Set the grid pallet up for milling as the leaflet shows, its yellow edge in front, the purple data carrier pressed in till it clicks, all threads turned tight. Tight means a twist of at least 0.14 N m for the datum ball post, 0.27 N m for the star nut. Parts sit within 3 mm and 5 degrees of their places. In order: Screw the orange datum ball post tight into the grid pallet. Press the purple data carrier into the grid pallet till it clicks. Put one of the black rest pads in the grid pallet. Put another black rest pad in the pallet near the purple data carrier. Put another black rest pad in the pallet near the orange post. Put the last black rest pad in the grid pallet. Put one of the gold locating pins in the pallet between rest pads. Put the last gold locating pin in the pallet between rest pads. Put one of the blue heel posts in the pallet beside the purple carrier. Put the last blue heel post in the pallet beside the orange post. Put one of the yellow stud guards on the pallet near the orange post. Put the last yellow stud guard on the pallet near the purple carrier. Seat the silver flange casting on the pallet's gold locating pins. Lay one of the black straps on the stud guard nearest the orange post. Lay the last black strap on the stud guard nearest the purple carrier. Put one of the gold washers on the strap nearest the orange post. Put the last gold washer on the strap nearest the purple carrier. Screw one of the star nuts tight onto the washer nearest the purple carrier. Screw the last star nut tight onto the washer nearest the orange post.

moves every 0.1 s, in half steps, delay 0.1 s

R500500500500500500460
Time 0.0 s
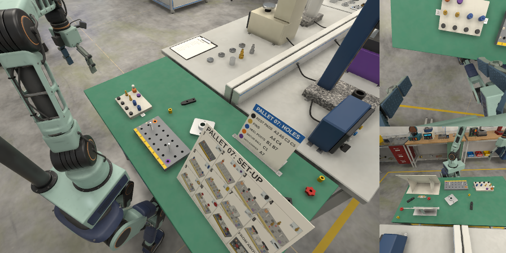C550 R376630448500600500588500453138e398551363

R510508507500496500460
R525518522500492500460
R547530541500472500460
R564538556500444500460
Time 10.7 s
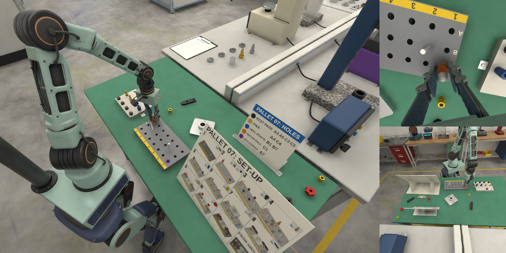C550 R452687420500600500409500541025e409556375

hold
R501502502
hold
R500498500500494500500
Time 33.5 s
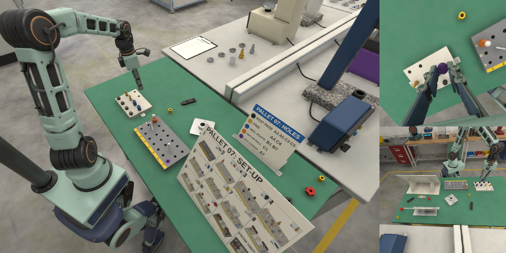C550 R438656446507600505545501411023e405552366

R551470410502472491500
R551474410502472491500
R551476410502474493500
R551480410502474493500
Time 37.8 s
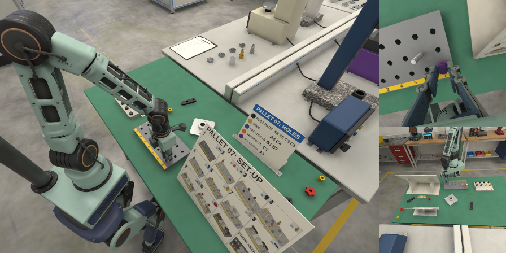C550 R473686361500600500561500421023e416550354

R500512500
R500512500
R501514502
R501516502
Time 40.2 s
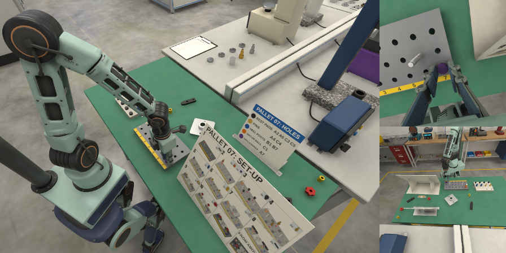C550 R473688361500600500561500421033e417551357

R499490502
R499468504
R497448518
R490438545
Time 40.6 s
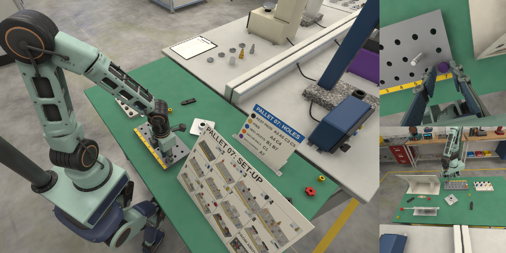C550 R473684362500600500561500421033e414549348

R483438570
R475450586
R470464592
R464474600
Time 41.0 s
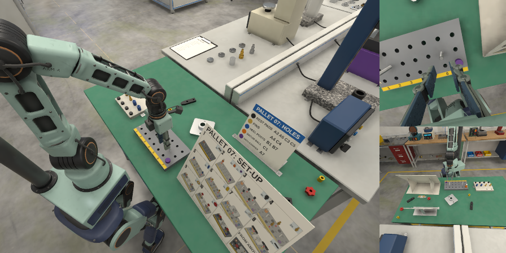C550 R469672377500600500561500421033e412548338

R457482596
R452488593
R447492592
R442496589
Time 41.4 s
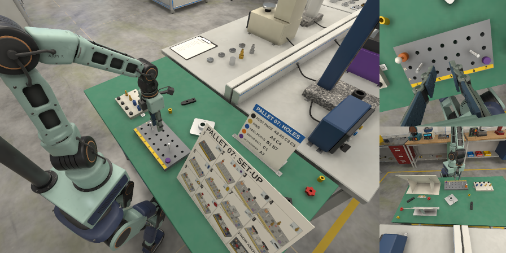C550 R459668398500600499561499421033e410548346

R435502585
R430506581
R428510577502498499500
R427518571
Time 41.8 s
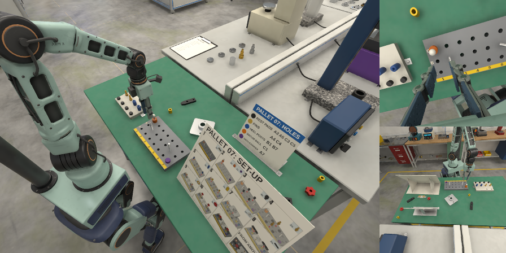C550 R445668416500600499561499421033e406549355

R421524566
R418532561e466514549
R422542554e463518552
R430558545
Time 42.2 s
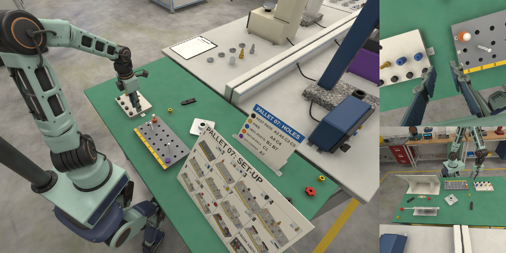C550 R427674430501600499561499421033e398553367

R447564534
R471560517
R493546504
R501530498
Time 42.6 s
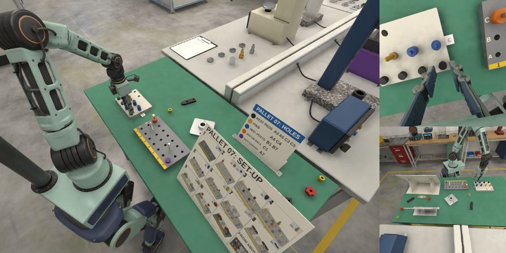C550 R418687435501600499561499421033e394557377

R502514499
R500506500
hold
hold
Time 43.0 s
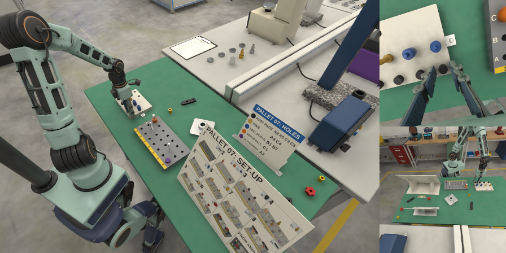C550 R418690435501600500561500421033e394558378

R500500500500500500467
hold
hold
hold
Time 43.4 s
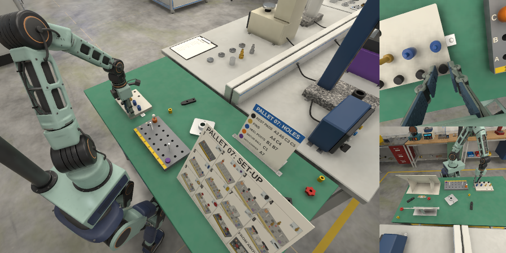C550 R418690435501600500561500421020e394558378

hold
hold
R500498500
R500480500
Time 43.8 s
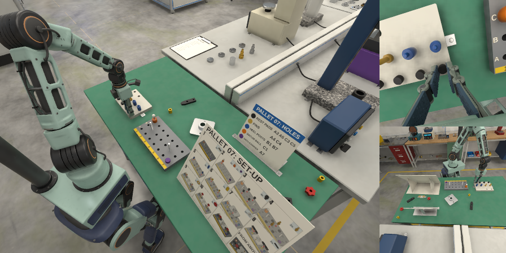C550 R418690435501600500561500421019e394558378

R502456499
R509434493
R520420484
R542432465
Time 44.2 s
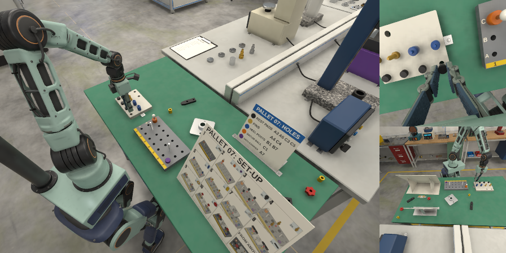C550 R420677434501600500562500421019e397553368

R566450446
R581468435
R583480433
R584490432
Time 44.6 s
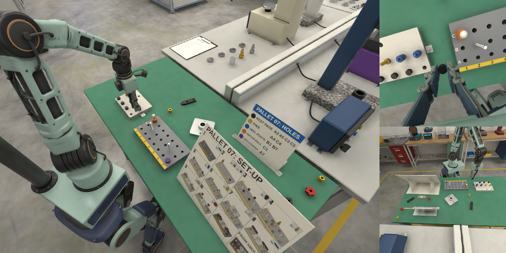C550 R436669421500600501561501421019e405549355

R588494429
R586500430
R584506432
R583514434
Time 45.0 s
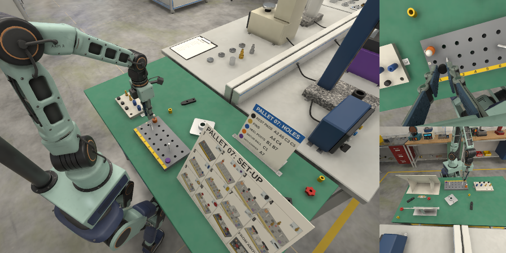C550 R455669406500600501561501421019e409549350

R583520434
R581532435e511510547
R578542438
R556548455499502498500
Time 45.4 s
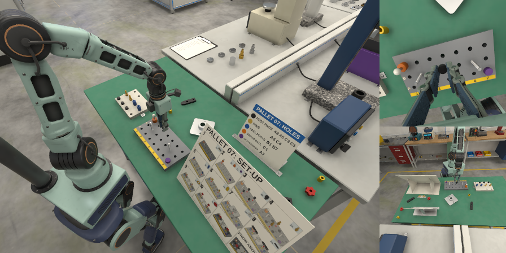C550 R472675392499600500561501421019e412551359

R533548472
R515538487
R506522498
R502510499
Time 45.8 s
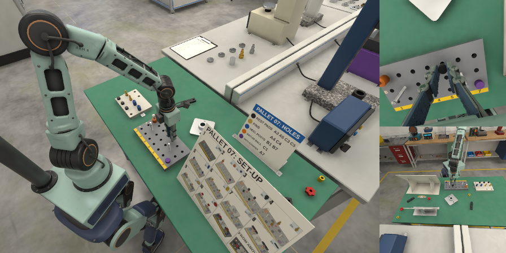C550 R477684388500600500561500421019e416553367

hold
hold
hold
R499500502
R497504503
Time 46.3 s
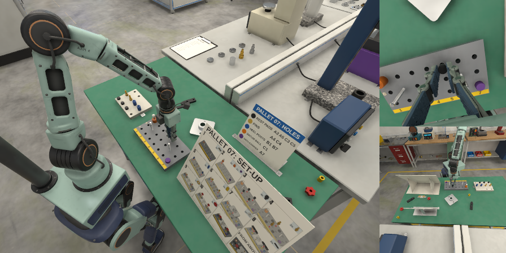C550 R477684388500600500561500421019e416554367

R496506501
R498510501
R500510500
R502512499
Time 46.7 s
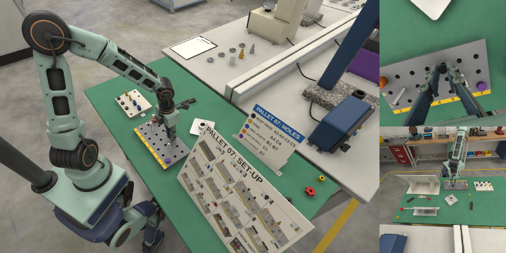C550 R476686389500600500561500421019e417554369

R500512500
R500512500
R500510500
R500510500
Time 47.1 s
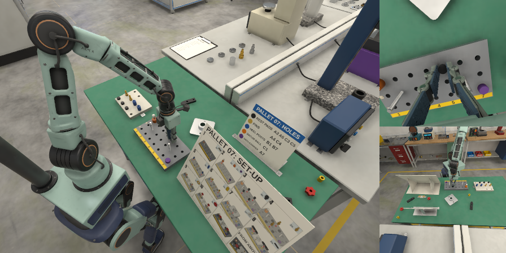C550 R477688389500600500561500421019e418555371

R500506500
hold
hold
R500502500500500500510
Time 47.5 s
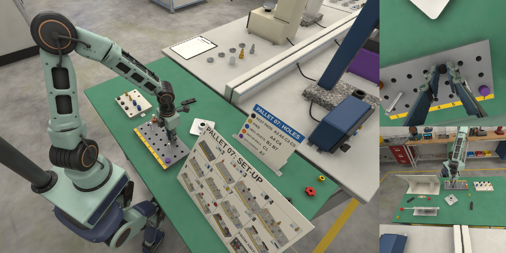C550 R477689389500600500561500421019e418555371

hold
hold
hold
R498490501
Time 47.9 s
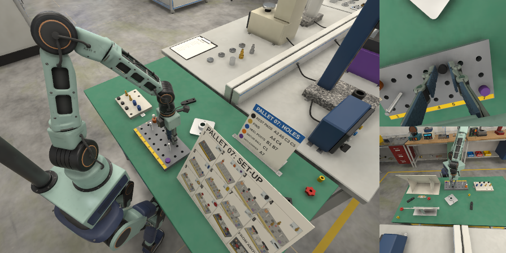C550 R477689389500600500561500421028e418555371

R498466501
R489442512
R467430528
R447432547
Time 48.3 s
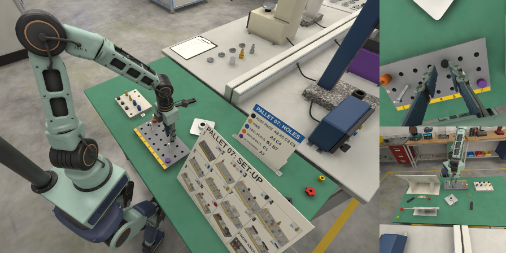C550 R473678392500600500561500421029e413551361

R434446559
R424462568
R419474571
R415482574
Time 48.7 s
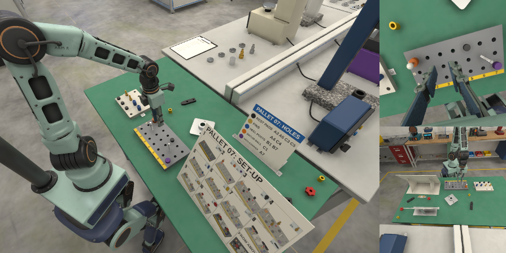C550 R457669405501600500561499420029e409549351

R415488574
R417496572
R417502572
R419506571e469510544
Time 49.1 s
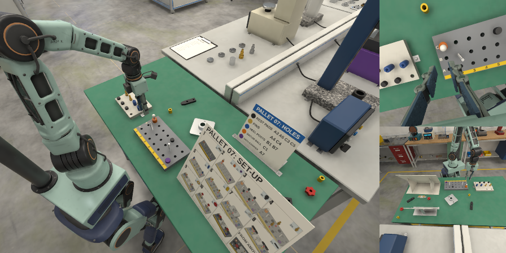C550 R439668421501600500561499421029e405549356

R419512571
R417522572
R420530571
R426542567
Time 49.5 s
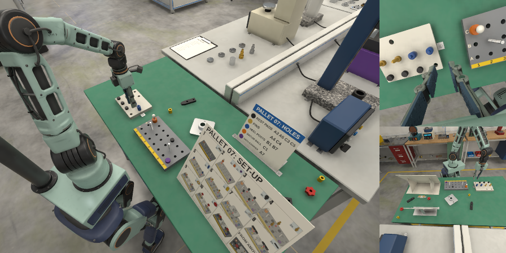C550 R421672436501600499561499421029e396553367

R432560561
R450568544
R476564524
R493550506
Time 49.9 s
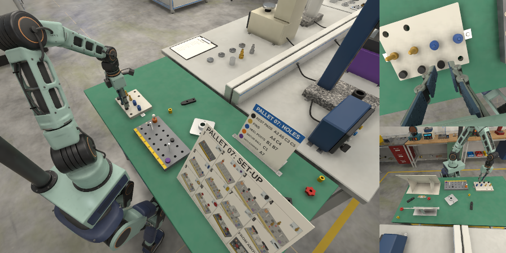C550 R410685446501600499561499421029e389560381

R500532500
R502516499
hold
hold
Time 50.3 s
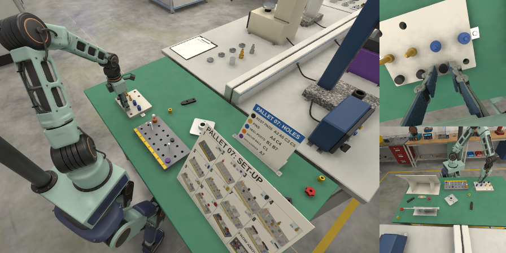C550 R410690446501600500561500421029e389562383

hold
R500500500500500500471
hold
hold
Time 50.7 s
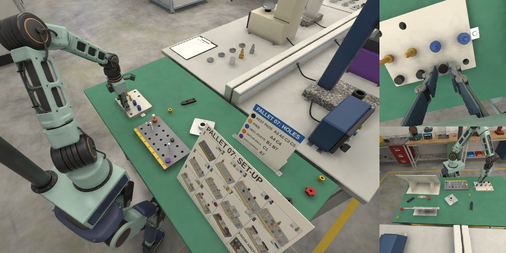C550 R410690446501600500561500421020e389562383

hold
hold
hold
R500490500
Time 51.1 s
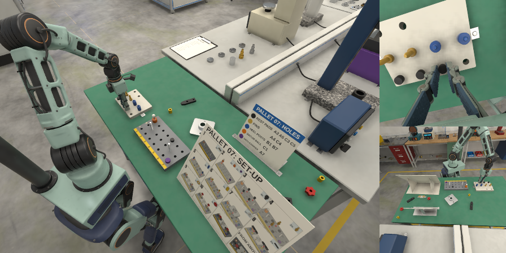C550 R410690446501600500561500421019e389562383

R500470500
R506452492
R518448474
R534456453
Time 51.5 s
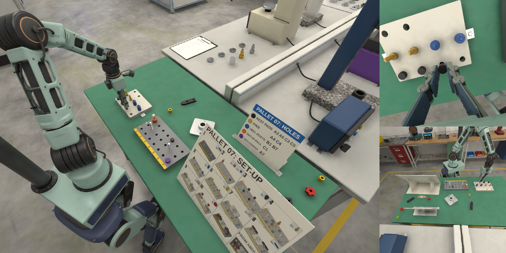C550 R412681443501600501561500421019e391557376

R548468434498500501500
R555478424
R558486419
R560490418
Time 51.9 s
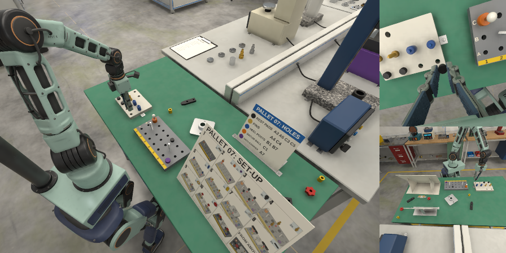C550 R423676428500600501561500421019e399551363

R561492416
R560496418
R558498419
R560500418
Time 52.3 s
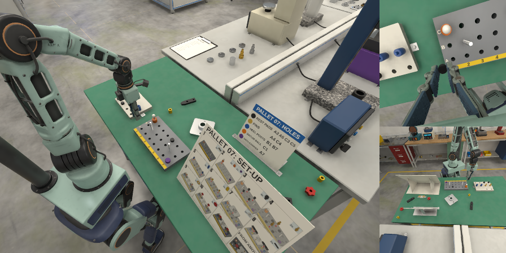C550 R436675410500600500561501421019e407548349

R561502416
R562506418
R558508421
R558512421e513502467
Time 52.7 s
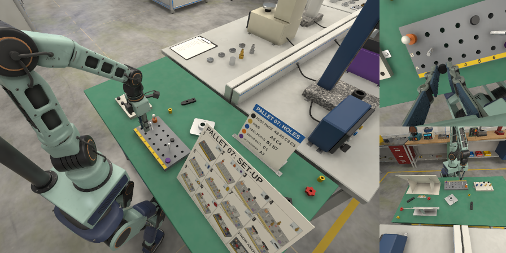C550 R449676392499600500561501421019e411548338

R558518419
R551522431
R538524452
R524524474
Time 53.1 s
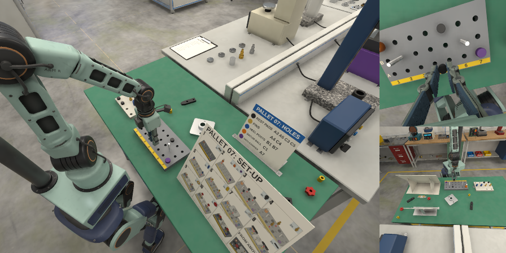C550 R460680378499600500561501421019e412548338

R512520490
R503512497
hold
hold
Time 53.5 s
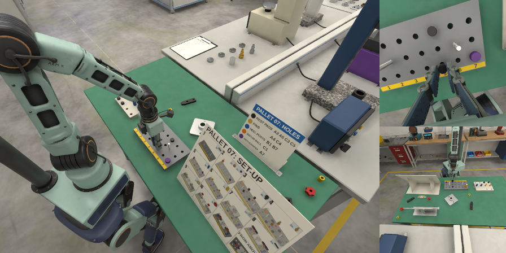C550 R461683376500600500561500421019e411548344

hold
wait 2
R501504502
R501508502
R501510502
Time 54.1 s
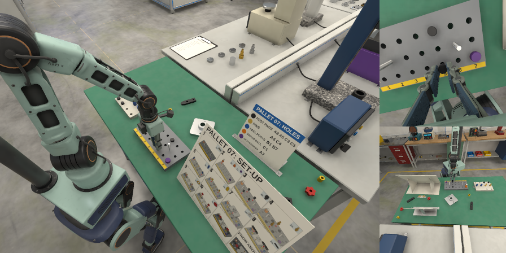C550 R461684376500600500561500421019e411548346

R500510500
R500512500
R500512500
R500510500
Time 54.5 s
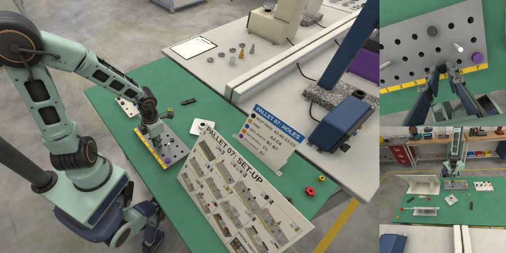C550 R461686376500600500561500421019e411549352

R500510500
R500512500
R500510500e500504521
Re498502513
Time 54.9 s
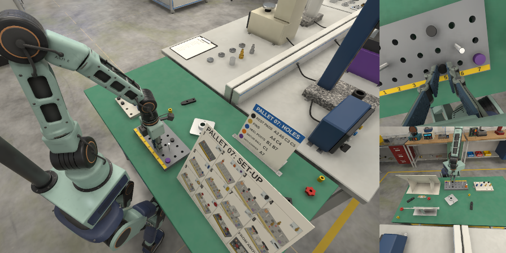C550 R461689377500600500561500421019e411550356

hold
hold
R500500500
hold
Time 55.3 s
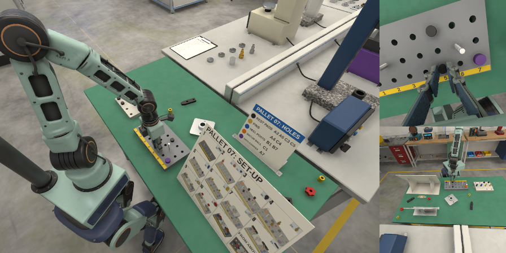C550 R461689377500600500561500421019e410550356

hold
hold
R500500500500500500513
hold
hold
